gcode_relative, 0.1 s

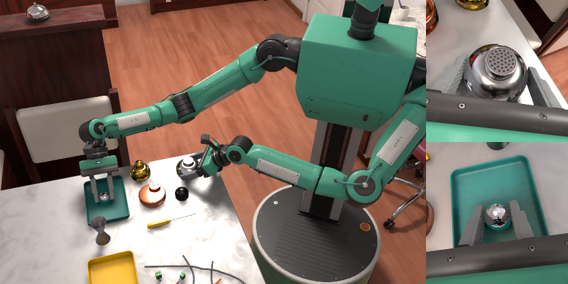R 606 -627 22, 60 42 -68, 57 -82 0, 35. L 389 -437 17, 6 -81 -58, -100 -8 2, 83. Camera 1344 13 1048, -70 -27 -66, -35 94 0

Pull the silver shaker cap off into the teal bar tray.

T1 G91 G1 X0.8 Y-0.2 Z-0.3 A0.0 B0.0 C0.0 S59.1
T2 G91 G1 X-0.3 Y-0.2 Z0.1 A0.0 B0.0 C0.0 S107.3
